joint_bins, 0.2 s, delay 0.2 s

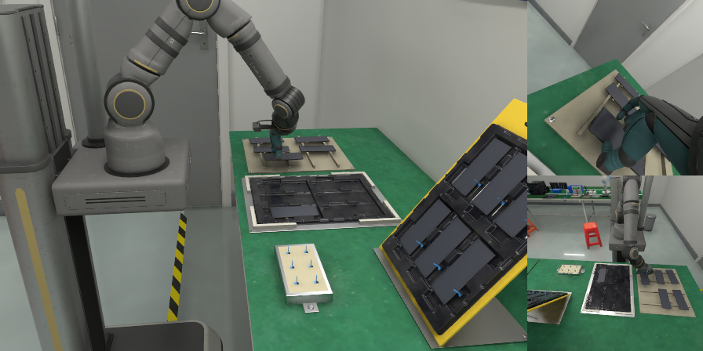R joints -9 30 -3 115 58 47 -129, 411 149 27, 0 1 -100, 1 100 1, 26, tips 13 13 91, 14 66 92, 6 37 54. Torso joints 524. Base. Camera 242 -985 497, 11 90 -42, 99 -11 1

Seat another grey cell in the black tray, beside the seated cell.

130 124 129 134 165 88 150 36 128 128 128 128 128 128 128 128 128 128 128 128 128
